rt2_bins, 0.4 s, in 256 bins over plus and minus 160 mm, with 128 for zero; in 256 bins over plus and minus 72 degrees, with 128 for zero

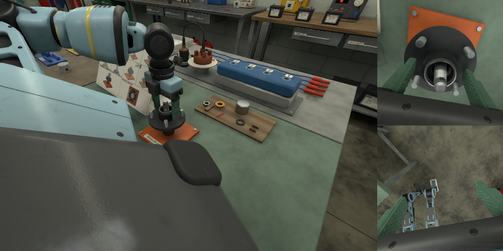R 444 -296 315, 0 0 -100, 0 -100 0, 110. L 270 513 108, -1 0 -100, 43 -90 0, 76. Base. Head 67 42. Camera 166 78 438, 29 69 -67, 92 -39 0

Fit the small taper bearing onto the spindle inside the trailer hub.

0 128 128 128 128 128 128 0 165 137 154 128 128 121 79 128 128 128 128 128
